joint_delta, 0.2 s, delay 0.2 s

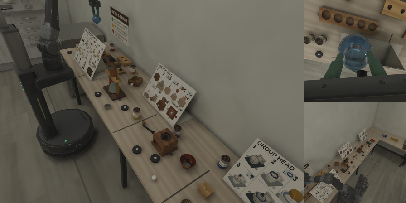R joints -25 32 56 0 91 15, 589 171 434, 0 -1 -100, 17 -99 1, 49. Torso joints 530. Base. Camera -323 -1562 982, 55 54 -64, 74 -67 7

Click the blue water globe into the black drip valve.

R502499499504502498490 B469445500
